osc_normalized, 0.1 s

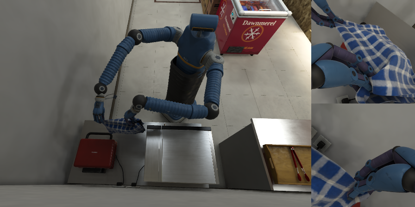R 1049 83 1260, 30 28 -91, 65 65 41, 2, tips 16 27 145, 22 45 142, 5 43 143, -11 42 138. L 872 237 1262, -1 31 -95, -79 58 20, 0, tips 12 -38 144, 26 -46 143, 3 -50 146, -11 -44 138. Camera 1007 640 2267, -30 -37 -88, -77 64 0

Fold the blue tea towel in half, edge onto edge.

[0.000, 0.000, 0.000, 0.000, 0.000, 0.000, 1.00, 0.000, 0.000, 0.000, 0.000, 0.000, 0.000, 0.000, 0.000, 0.000, 0.000, 0.000, 0.000, 0.001, 0.002, -0.001, 0.000, 0.000, 0.000, 0.99, 0.000, 0.000, 0.000, 0.000, 0.000, 0.000, 0.000, 0.000, 0.000, 0.000, 0.000, 0.000]
